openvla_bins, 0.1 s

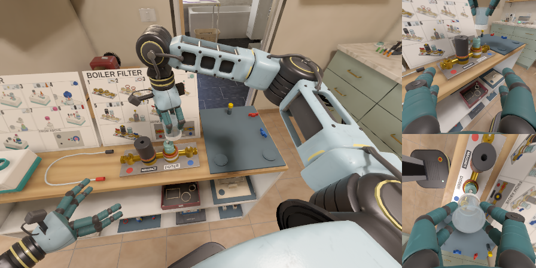R -95 -36 490, 0 66 75, -47 -66 58, 37, tips 19 -26 131, 19 26 130, -19 27 131, -19 -27 131. L -279 180 431, 50 -41 77, 85 39 -34, 112, tips 19 66 131, 19 -66 131, -19 -66 131, -19 66 131. Base. Head -27 49. Camera 542, 0 -66 -75

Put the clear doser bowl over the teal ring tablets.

125 128 128 128 119 118 49 128 128 128 128 128 128 128 128 128 128 128 128 128 128 128 128 128 128 255 128 128 128 128 128 128 128 128 128 128 128 128 128 128 128 128 128
